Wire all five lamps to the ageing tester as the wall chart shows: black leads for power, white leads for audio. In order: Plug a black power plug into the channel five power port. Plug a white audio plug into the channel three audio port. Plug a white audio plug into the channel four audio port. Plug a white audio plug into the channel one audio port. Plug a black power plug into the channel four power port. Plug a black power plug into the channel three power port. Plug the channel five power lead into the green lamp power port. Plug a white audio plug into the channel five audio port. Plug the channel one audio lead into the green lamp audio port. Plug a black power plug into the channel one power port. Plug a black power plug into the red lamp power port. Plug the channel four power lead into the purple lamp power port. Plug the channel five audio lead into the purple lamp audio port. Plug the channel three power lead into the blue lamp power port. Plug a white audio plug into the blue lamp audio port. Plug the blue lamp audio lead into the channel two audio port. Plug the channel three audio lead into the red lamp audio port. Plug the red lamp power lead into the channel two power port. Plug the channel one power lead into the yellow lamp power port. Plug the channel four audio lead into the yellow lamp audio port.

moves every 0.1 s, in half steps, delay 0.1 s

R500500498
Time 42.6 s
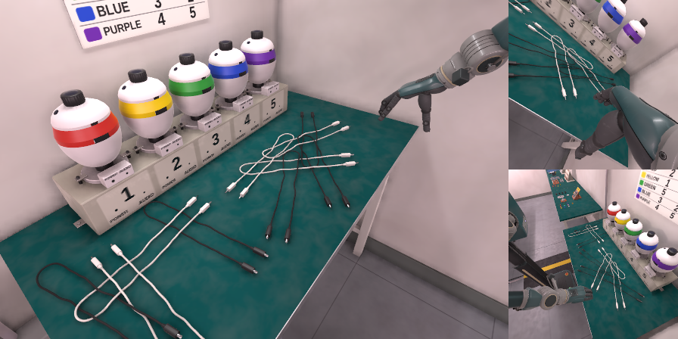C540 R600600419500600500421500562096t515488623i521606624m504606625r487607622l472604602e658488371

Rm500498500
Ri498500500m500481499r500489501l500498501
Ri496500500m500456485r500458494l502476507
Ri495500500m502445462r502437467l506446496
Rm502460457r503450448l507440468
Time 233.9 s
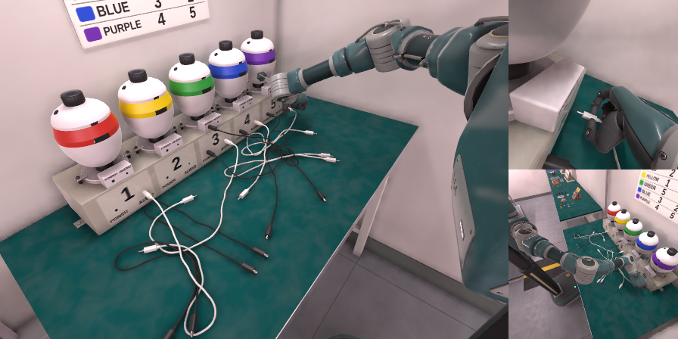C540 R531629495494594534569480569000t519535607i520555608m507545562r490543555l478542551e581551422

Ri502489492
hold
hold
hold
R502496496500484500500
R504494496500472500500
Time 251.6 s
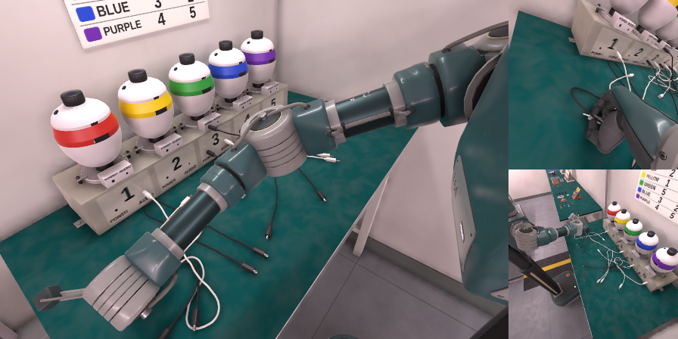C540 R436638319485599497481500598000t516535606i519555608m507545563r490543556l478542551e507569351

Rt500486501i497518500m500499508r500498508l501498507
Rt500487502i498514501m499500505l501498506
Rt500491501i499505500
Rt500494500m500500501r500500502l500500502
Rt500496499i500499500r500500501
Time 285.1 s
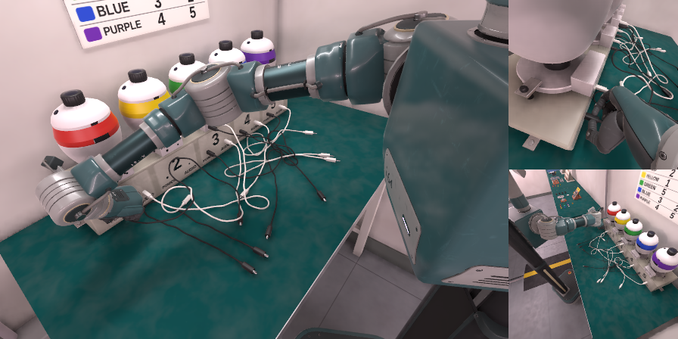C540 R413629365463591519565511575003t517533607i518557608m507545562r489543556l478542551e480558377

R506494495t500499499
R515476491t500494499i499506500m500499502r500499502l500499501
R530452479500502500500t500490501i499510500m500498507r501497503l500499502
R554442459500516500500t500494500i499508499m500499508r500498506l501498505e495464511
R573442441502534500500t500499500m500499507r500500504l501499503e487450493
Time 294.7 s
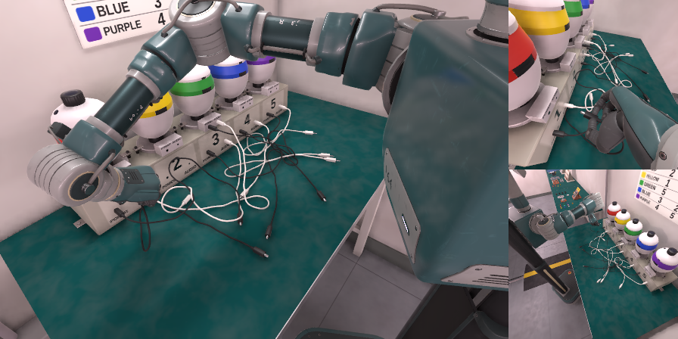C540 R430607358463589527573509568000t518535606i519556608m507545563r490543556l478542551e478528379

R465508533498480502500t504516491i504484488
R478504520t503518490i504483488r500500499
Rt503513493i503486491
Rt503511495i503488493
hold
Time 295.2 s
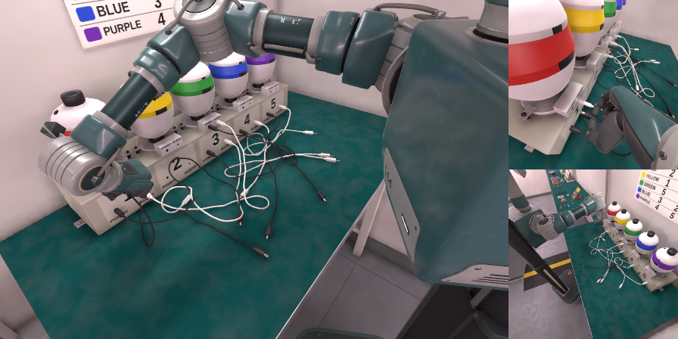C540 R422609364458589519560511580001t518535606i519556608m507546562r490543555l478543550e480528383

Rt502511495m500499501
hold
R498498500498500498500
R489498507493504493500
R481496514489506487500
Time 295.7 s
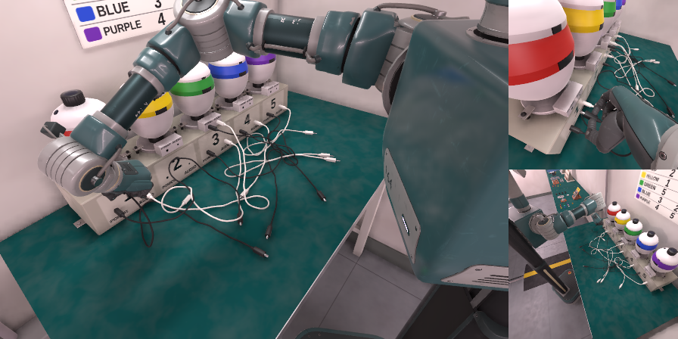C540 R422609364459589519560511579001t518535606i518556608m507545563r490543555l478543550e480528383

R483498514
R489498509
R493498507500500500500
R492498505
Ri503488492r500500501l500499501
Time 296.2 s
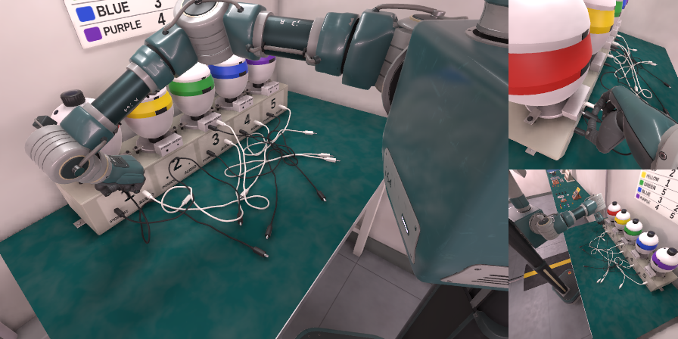C540 R418609366464592516562511577001t518535606i518556608m507545563r490543555l478543550e480529383

Rt503514493i503486490
R498498500t503517491i504483488
Rt504519489i505481486l501500500
Rt504521487i505479484
Rt503524484i505478483
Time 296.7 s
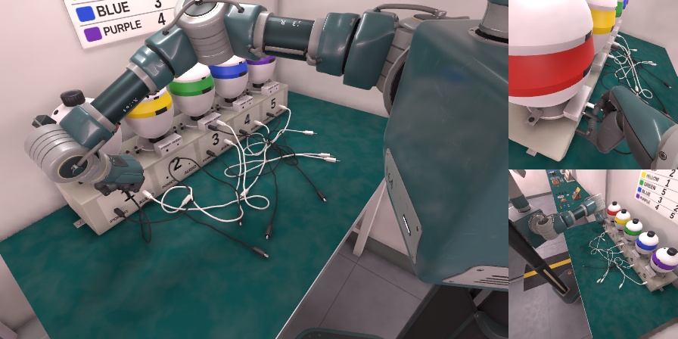C540 R418609367464592516563511577001t518535606i518556608m507545563r490543556l478542551e480529382

R494498503
R489498507
R485496509
R485496507
R487496507
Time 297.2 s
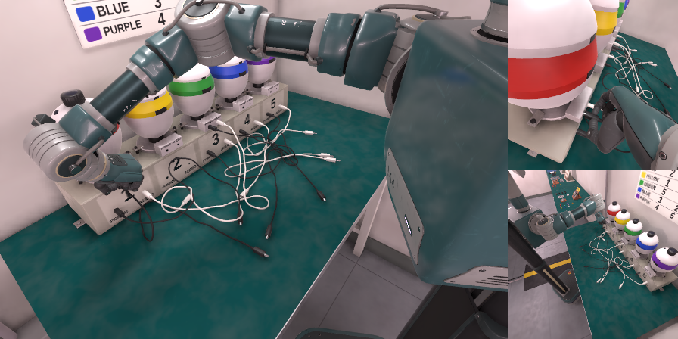C540 R417609368465592516563511577000t515536606i518557609m507545563r490543556l478542551e479530382

R487498509
hold
R490498505
hold
R491498507
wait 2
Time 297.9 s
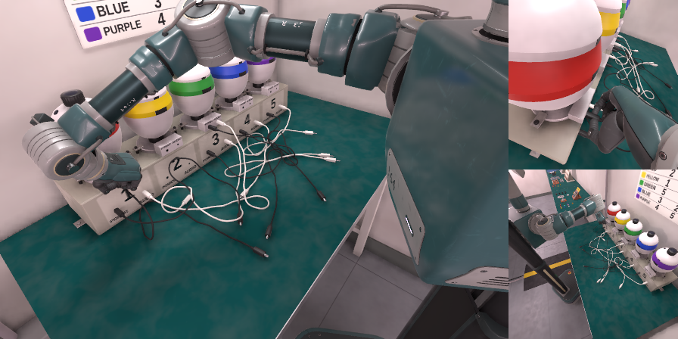C540 R416609369464592515563511577000t515536605i518557609m507545563r490543556l478542551e479530382

R498498502t504515491i504483489
R506496497t501504498i501495498
R508496495t500499500i500501500
Rt500499500i500502500
Rt500498500i500502500
R506494497t500500499i500499500
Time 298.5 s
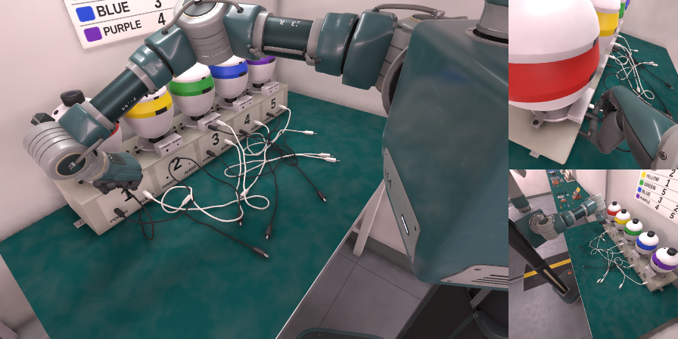C540 R417609368464592516563511577002t515534606i518559609m507545563r490543556l478542551e480529383

R515476493t499496500i499503500
R530454481500502500500t500490500i499510499m500499505r500498503l500498504
R557442461502510500500t501490501i499509499m500499506r500499503l500499503
R580452448506520499500t502496500m500500506r500498506l501498506
R592494477508532499500t502501500m499500506r500499504l500500503
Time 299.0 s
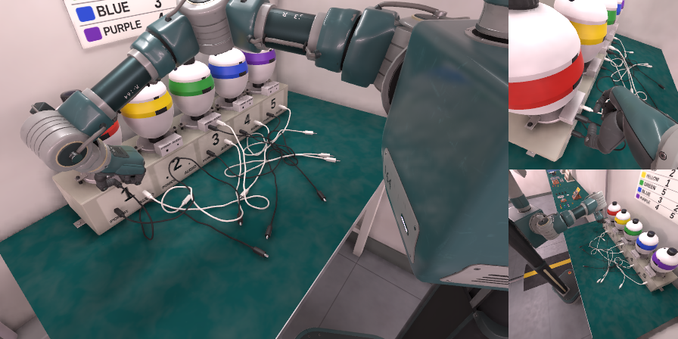C540 R422601365464592517564511576015t515525606i517567608m507544567r490542558l478540554e481524385

R591536524510540499500t501502500m499500505l500500503
R576568565512546497500m500500504r500500502l500500502
R560578581512546497500m500500502r500500502
R547584578510546495500r500500502
R541586569510540495500r500500502l501500501
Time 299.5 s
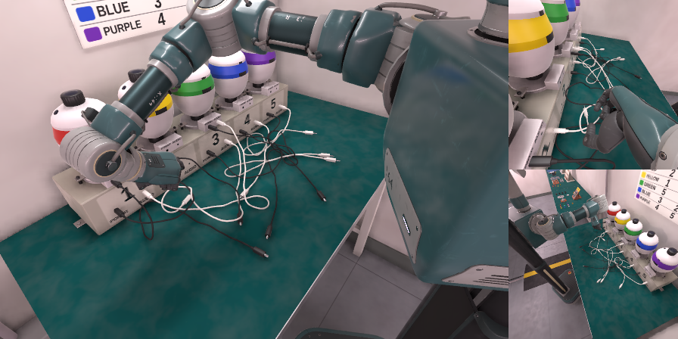C540 R443612375475590537588505548015t517526606i517568608m506544574r490541564l478540558e485532393

R529586548508532497500
R517580529506522499500r500499501
R507564509502514500500
R502546500
R500524498
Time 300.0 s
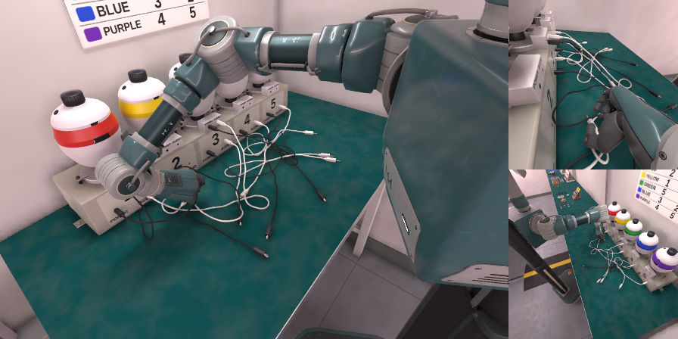C540 R449630384486588545596501528015t517526606i517568608m506544574r490540566l479540559e485543392

R502508498
hold
hold
hold
hold
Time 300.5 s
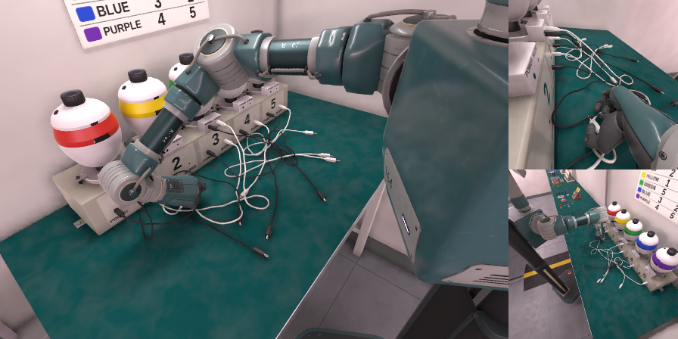C540 R449633384486588545596501528015t517526606i517568608m506544574r490540566l479540559e484545391

hold
hold
R498496496484508496500
R493494495465516489500
R491492495453520488500
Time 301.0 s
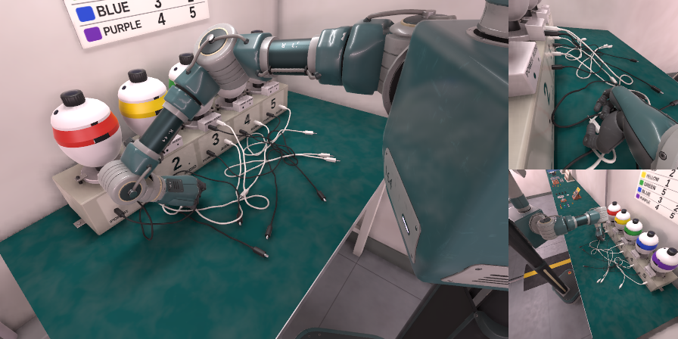C540 R448633384488590542596501526015t517526606i517568608m506544574r490540566l479540559e485545392

R493496495451518491500
R493496495455516492500
R493498493465514495500
R497498494480508498500
hold
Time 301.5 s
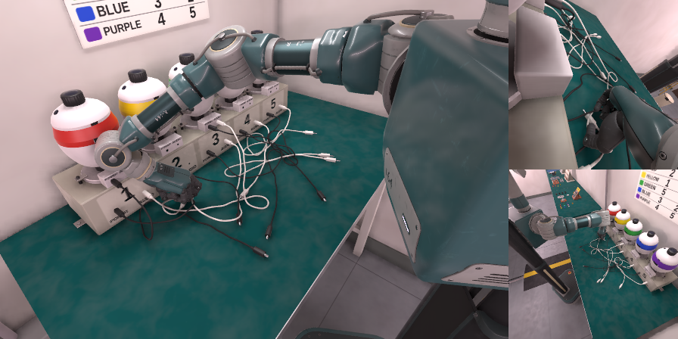C540 R447633379500600505599499512015t517526606i517568608m506544574r490540566l479540559e489548397

R493498515
hold
hold
R494500519
R492504523
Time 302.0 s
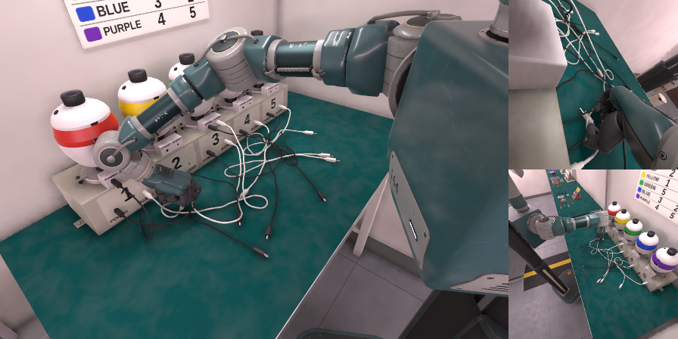C540 R447633378500600503599499512015t517526606i517568608m506544574r490540566l479540559e489549397

R492508525500506502500
R493510529
R493514533500508500500
R493516535
R492518539
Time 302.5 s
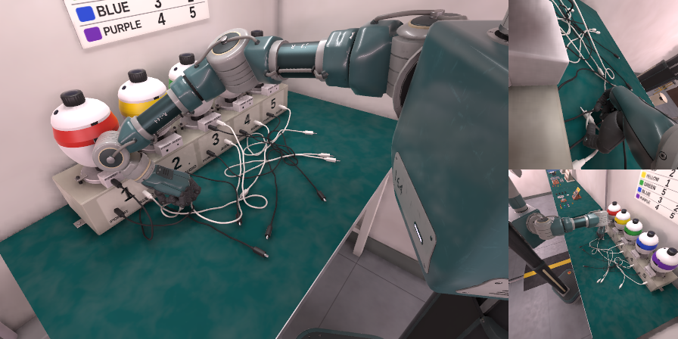C540 R447633378499600503599501512015t517526606i517568608m506544574r490540566l479540559e488550396

R492520539500508500500
R493506507498500498500 B500500500
hold
R488502503500500498500i500499499
hold
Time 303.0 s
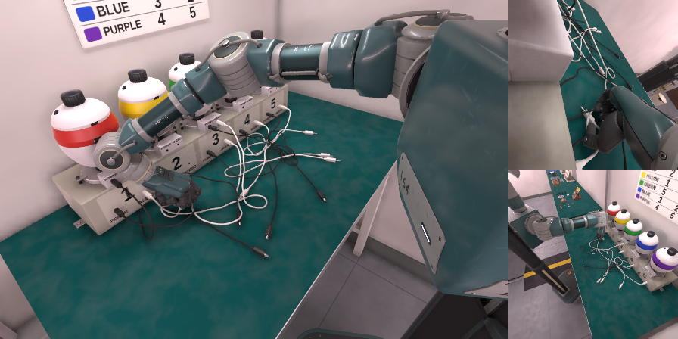C540 R447634378500600501599500513015t517526606i517568608m506544574r490540566l479540559e487551394

R493502513i500499500
R500506496500500500500 B500500500
R505508491
R511506487
R515498491500500500500t501499501
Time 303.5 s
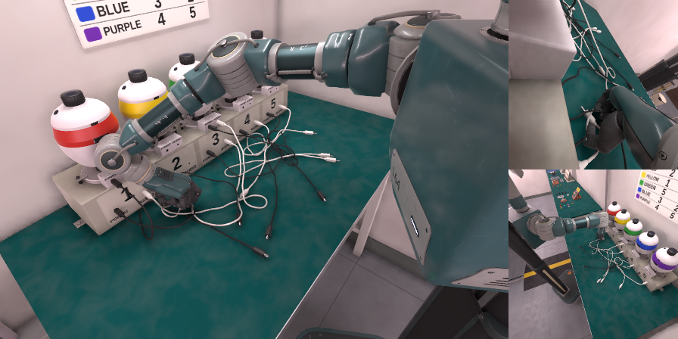C540 R447636378500600501599500513014t517526606i517568607m506544574r490540566l479540559e488550397

hold
hold
hold
Rt499500500i500501501
R502498498 B500500500
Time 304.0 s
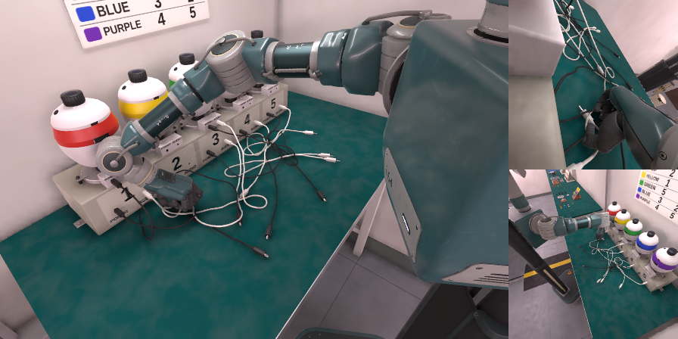C540 R448635377500600501599500513014t518526607i517567607m506544574r490540566l479540559e489550397

hold
Rt499500500
hold
Rt499500500
Rt500501500i500499500
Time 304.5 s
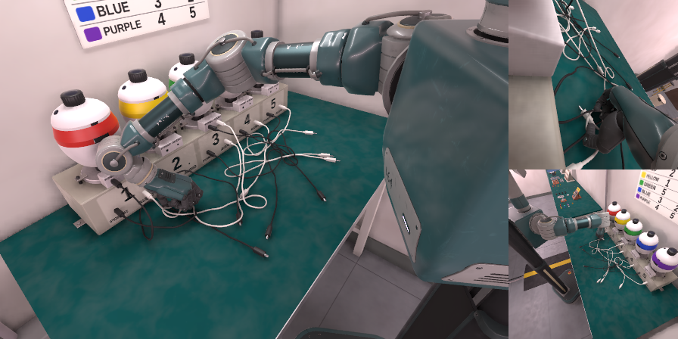C540 R448635376500600501599500513015t517526607i517568608m506544574r490540566l479540559e489549397

hold
Rt500502500
hold
Ri500499500
hold
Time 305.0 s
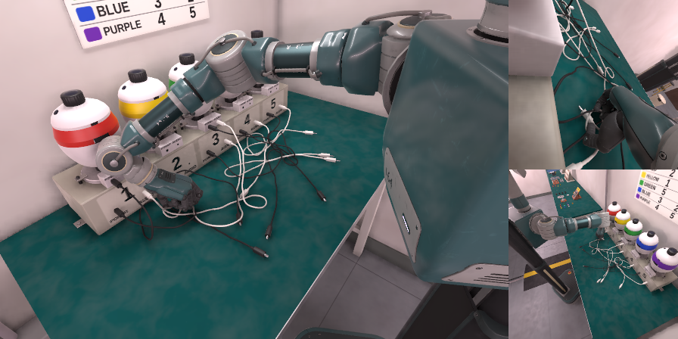C540 R448635376500600501599500513013t517527607i517567608m506544574r490540566l479540559e489549397

Rt499501499
hold
R506498495500498500500
R511496491500494500500
R517490486500492500500
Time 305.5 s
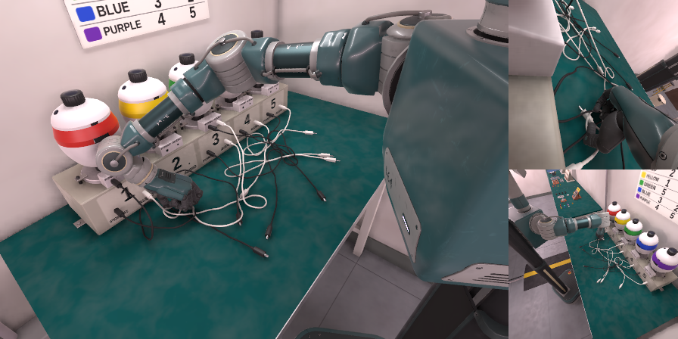C540 R448635376500600501599500513012t517528606i517566608m506544574r490540566l479540559e489549397

R519486484500492500500
R520480482500492500500t500499500
R522476482500494500500
R526468479500494500500
R528462477
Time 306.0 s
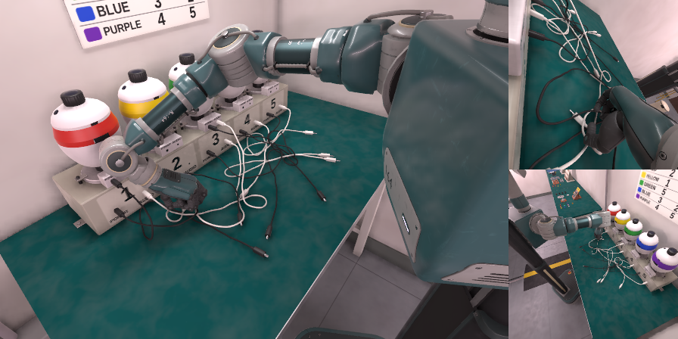C540 R453631373500600501598500520012t517528606i517566608m506544574r490540566l479540559e490547400

R530452475
R530448475
R526448477
R522454480
R513470487
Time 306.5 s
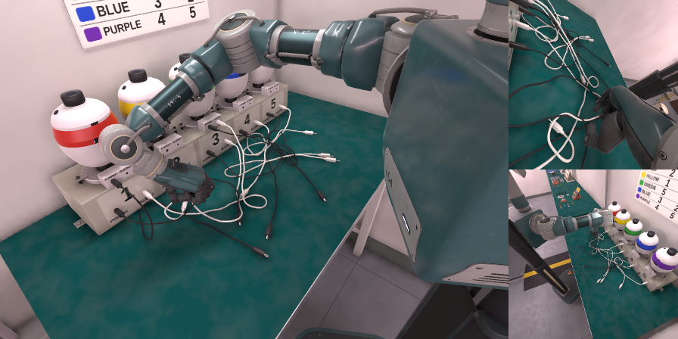C540 R460619367500600501598500521013t517527606i517566608m506544574r490540566l479540559e493540405

hold
R502498498
hold
hold
R520486502502502500500t501501501
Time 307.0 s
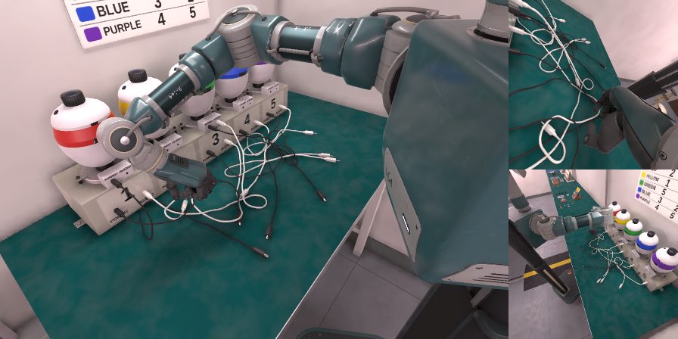C540 R461617366500600501598500521013t517527606i517566608m506544574r490540566l479540559e494539405

R541474506502510500500
R565478512504530502500
R580492515508550501500
R586502516510564499500
R580504515512572497500e571500554
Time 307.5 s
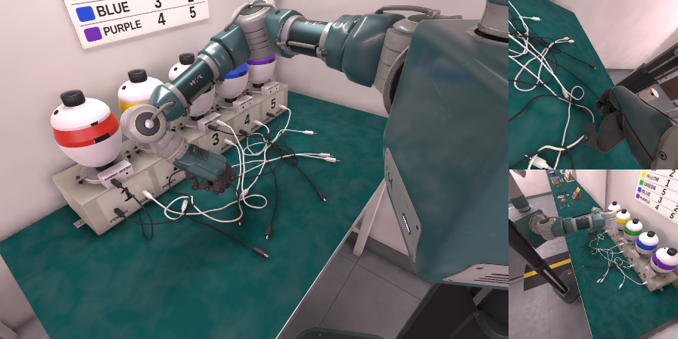C540 R474613369500600505600500498012t518528607i517566608m506544574r490540566l479540559e502537413

R574504513512576495500e573496549
R567504512512576495500
R565504512510576495500
R563504512509576493500
R561506512507576491500
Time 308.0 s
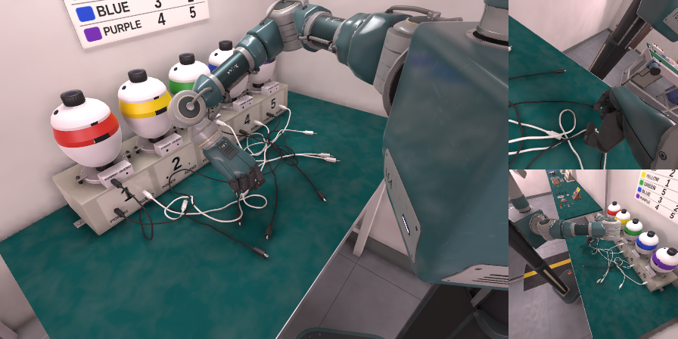C540 R491614373509599512578500438012t518528607i517566608m506544574r490540566l479540559e521537425

R557506511507576489500
R555506511507576489500
R555504513505576487500
R557506513503576488500
R558506515501576488500
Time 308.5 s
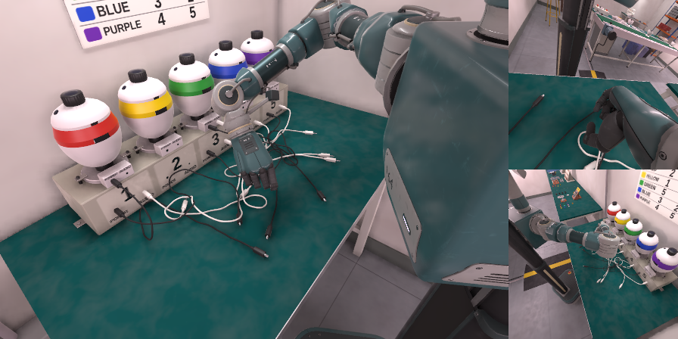C540 R506616377525597506524500403012t518528607i517566608m506544574r490540566l479540559e547539433

R560508515501576490500
R560508515499576488500
R562508514497576488500
R562510516495576488500
R566512518495576490500e640488447
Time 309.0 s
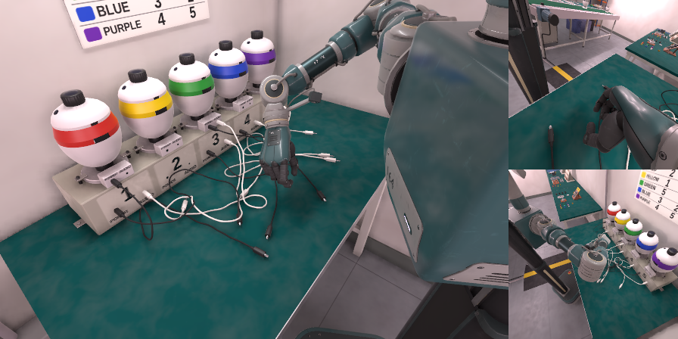C540 R521618381533593485459500409012t518528607i517566608m506544574r490540566l479540559e579538431

R570516518493574491500e637490435
R570522518491572493500e626492426
R568530516491568495500e604488426
R553542513493558495500e575498441
R535550507496544496500e545512462
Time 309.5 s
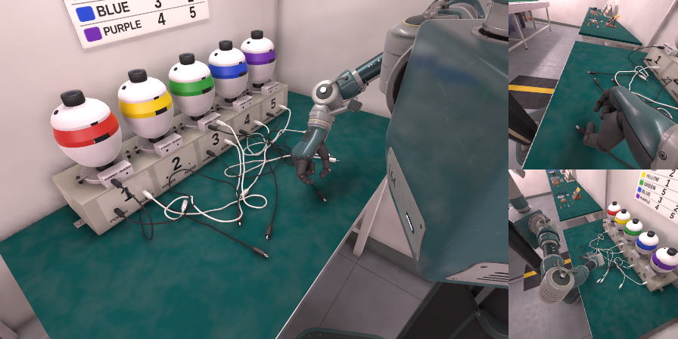C540 R538623385522590461413499450012t518528607i517566608m506544574r490540566l479540559e610534415

R514550505496528498500
R504542502498514498500
R498524500
hold
hold
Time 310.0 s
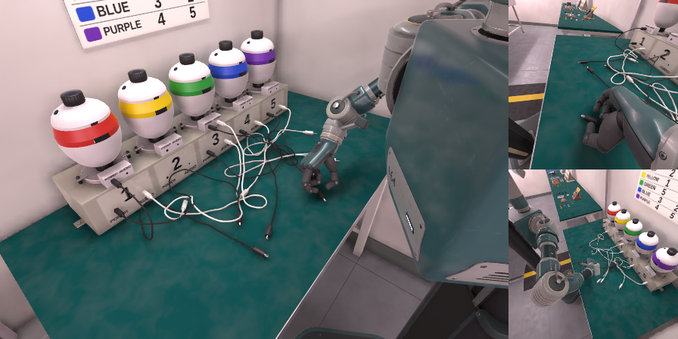C540 R541633385516588455406500466012t518528607i517566608m506544574r490540566l479540559e615537411

hold
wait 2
R496500498
R494500499
hold
hold
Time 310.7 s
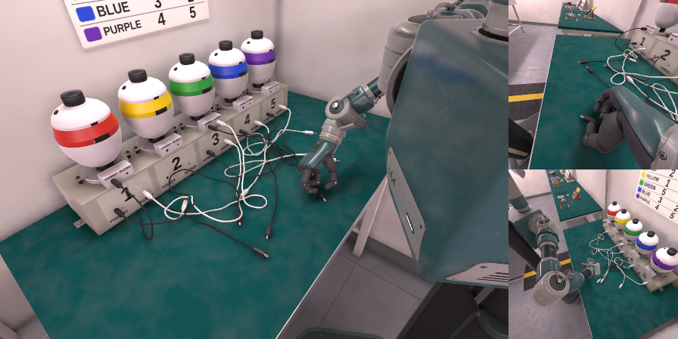C540 R540633385516588456406500466012t518528607i517566608m506544574r490540566l479540559e615538411

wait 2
R500502498500504500500
R500508500500506500500
R500512500
R498512500
R498512498
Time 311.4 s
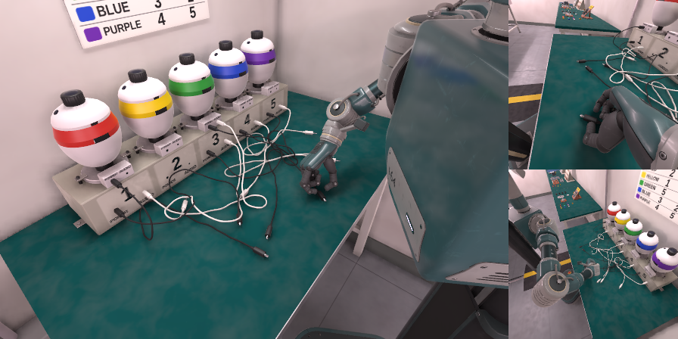C540 R540634386515588455405500469012t518528607i517566608m506544574r490540566l479540559e615538411

R498512498
R500512498
R498512498
R498512498
R498512498e504512498
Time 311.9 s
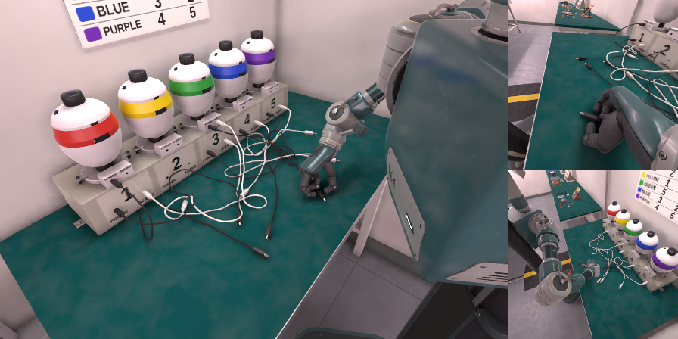C540 R540637386515588455405500469012t518528607i517566608m506544574r490540566l479540559e614540412

R500500498t499500500e500500500
R500498498e502496500
Ri500499500
hold
hold
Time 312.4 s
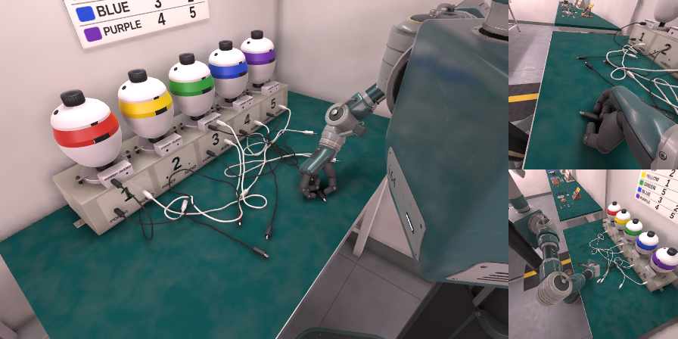C540 R540638386515588455405500469012t518528607i518566608m506544574r490540566l479540559e613540412

hold
Rt500502500i500498500
Rt500505500i500495500
hold
Ri501495500
Rt500502500i501495500
Ri501495500
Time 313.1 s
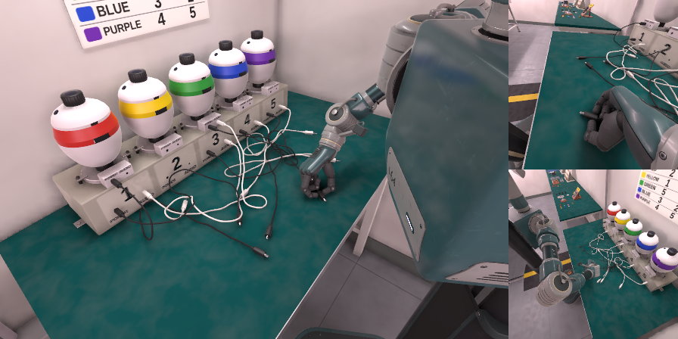C540 R540638386515588455405500469004t517533607i518560608m506544574r490540566l479540559e613540412

Rt500502500i500495500
Rt500501498i500497498
Rt501506496i501494496m500500497r500501498l500500498
Rt501510494i502490493r500500497
Rm500500497r500500497l500500497
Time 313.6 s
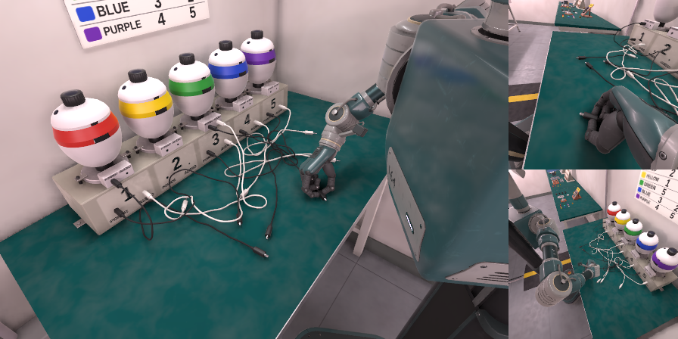C540 R540638386515588455405500469001t518534605i519557607m506544572r490540565l479540558e613540412

R498488500t501511495i502489494m500500497r500500497
R498474500t501508497i502491496m500500497r500500497l501501498
R498452498t500504499i501494498m500500497r500500497l501501498
R500436496m500500497r500500497l500501498
R500448496m500500497l500500498e522474480
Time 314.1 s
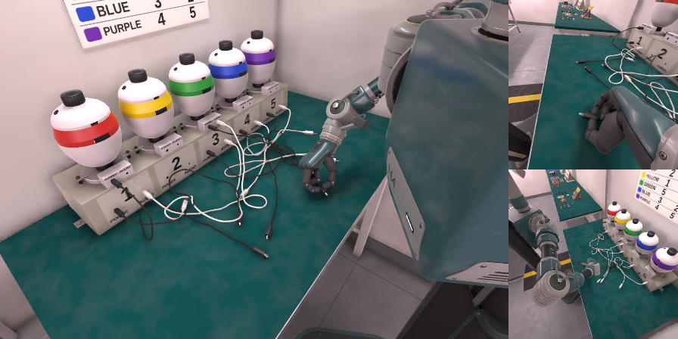C540 R540631386515588455405500469001t518534606i519556608m506544568r490540560l479541554e615537411

R500476498t501506497i501494496m500500497r500501497l500500498
R498496498500500500500i501493496m500500497l500501498
Rt501507497i502493495m500501498
Rr499501499l500501499
Rm500501499
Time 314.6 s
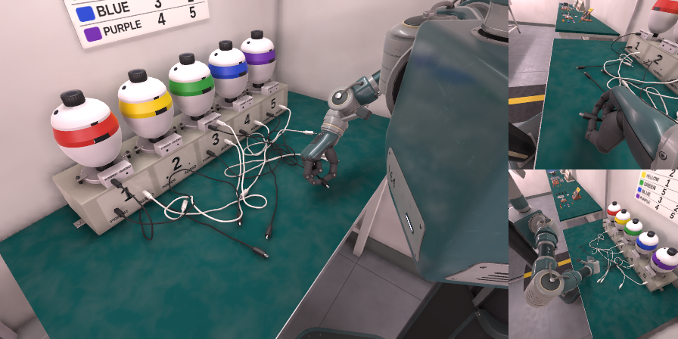C540 R540626386515588456405500469001t517534606i519556608m506544563r491541557l478542552e617533409

hold
Rr500502499
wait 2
R499478510t501508496i501491495
R496458526500496500500t502513493i502487491m500500501r500500501
R493454553500478500500t502515492i502485490
